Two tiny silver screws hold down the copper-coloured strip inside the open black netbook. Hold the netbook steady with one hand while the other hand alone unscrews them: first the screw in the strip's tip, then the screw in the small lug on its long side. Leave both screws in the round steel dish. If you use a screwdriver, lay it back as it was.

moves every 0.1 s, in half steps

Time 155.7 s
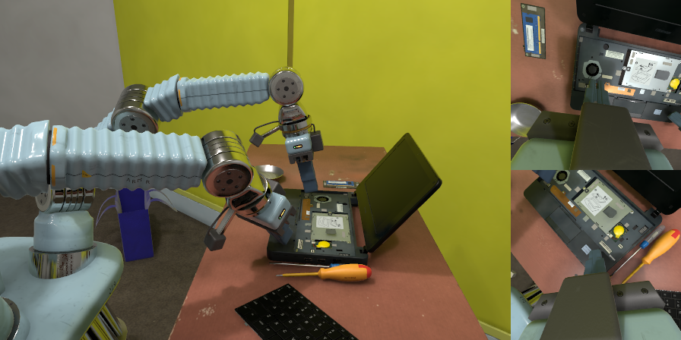C522 R509596409541579547575500434000e409542356 L525591454525597497486500401003e432550463

L455476572e451448518
L439490594e435436524
L435496601e435438533
L432498603
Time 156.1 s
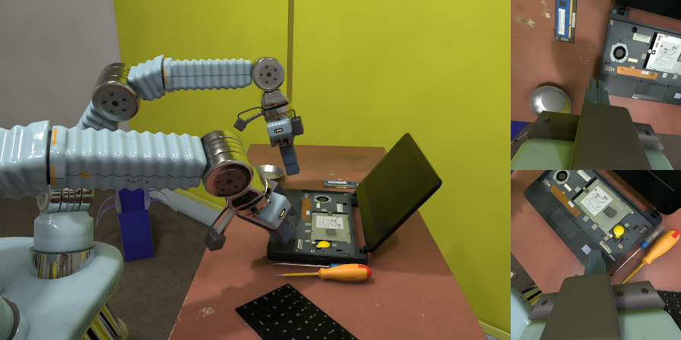C522 R509596409541579547575500434000e409542357 L515589470526597496486500401003e420539468

L433500602
L436502599
L444506587
L459522562
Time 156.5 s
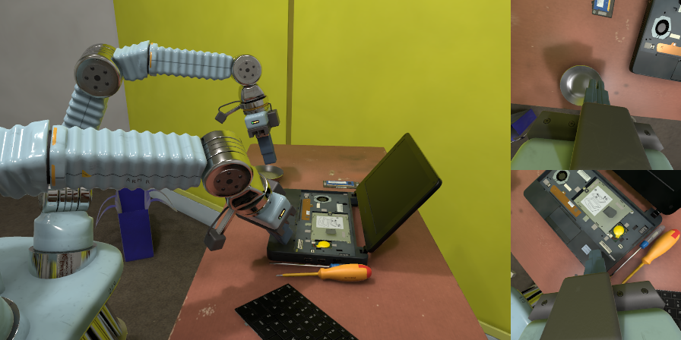C522 R509596409541579547575500434000e409542356 L503590489526597496486500401003e409530478

L476536536
L489536515
L497524506
L499510501
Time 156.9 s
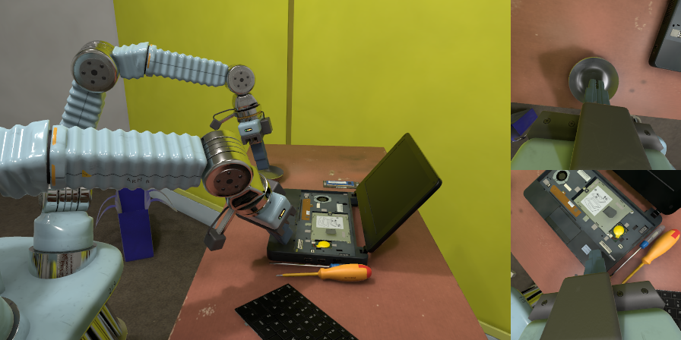C522 R509596409541579546575500434000e409542356 L500596494525597497486500401003e407529481

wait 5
L499496499
hold
hold
L500496500
hold
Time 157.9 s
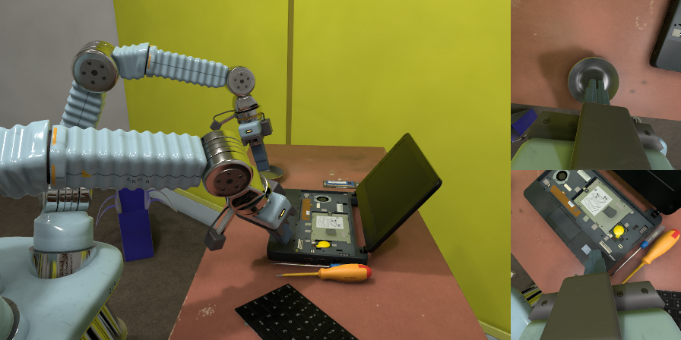C522 R509596409541579546575500434000e409542356 L500597494525597497486500401003e407529481

hold
L499502501
L497508503
L496514504
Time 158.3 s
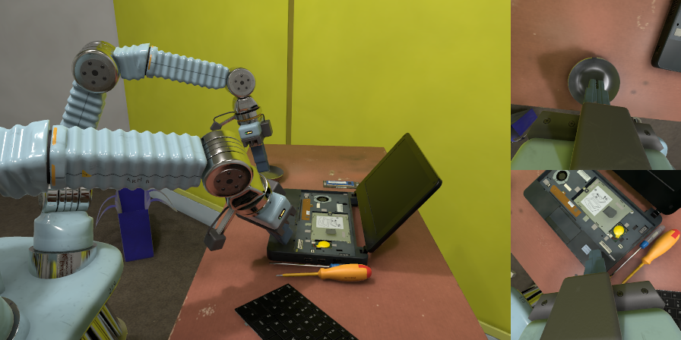C522 R509596409541579546575500434000e409542356 L500598494525597497486500401003e407529481

L494516503
L496514501e506504492
L497510500
L499506501
